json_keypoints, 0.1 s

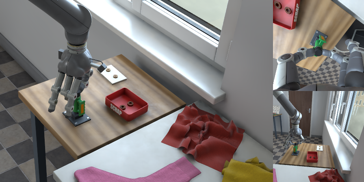R 512 -116 100, 0 0 -100, -100 3 0, 18, tips 0 -22 157, 30 94 176, 0 20 159, -30 99 175. Base. Camera -487 -713 1007, 74 29 -60, 42 -91 8
{"arm": {"points": [512.5, -116.1, 219.9, 530.9, -116.6, 99.8, 493.0, -115.5, 100.0], "thumb": [0.0, -21.6, 156.5], "index": [30.3, 94.1, 175.9], "middle": [0.0, 19.6, 159.3], "ring": [-30.3, 98.8, 175.0]}, "base": [0.0, 0.0, 0.000]}

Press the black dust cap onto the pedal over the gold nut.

{"arm": {"points": [512.4, -116.2, 220.9, 523.7, -116.3, 100.9, 500.2, -115.7, 100.9], "thumb": [0.0, -1.8, 144.4], "index": [30.3, 94.2, 175.8], "middle": [0.0, -14.1, 136.6], "ring": [-30.3, 98.9, 175.0]}}
